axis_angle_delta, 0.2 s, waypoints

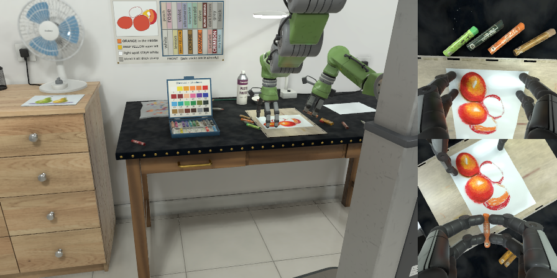R 532 -160 51, 21 26 -94, 79 -62 0, 5, tips 18 -12 130, 18 10 130, -18 10 130, -18 -12 131. L 614 -8 17, 0 0 -100, 99 -17 0, 112, tips 19 64 146, 18 -64 147, -18 -64 147, -18 64 147. Base. Camera -597 686 506, 87 -31 -39, -33 -94 0

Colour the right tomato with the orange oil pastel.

right position: -2.4 -2.9 0.6; rotation: -0.74 0.62 -0.24 5.0; gripper: 0.0; thumb: 0.0 0.9 -0.6; index: 0.0 -1.6 -1.0; middle: 0.0 -1.6 -1.0; ring: 0.0 1.6 -1.0
left position: -0.2 0.1 -0.8; rotation: 0.76 -0.33 0.56 0.2; gripper: 11.1; index: 0.0 0.1 0.0; middle: 0.0 0.3 0.1; ring: 0.0 0.0 0.0
base: 0.0 0.0 0.0
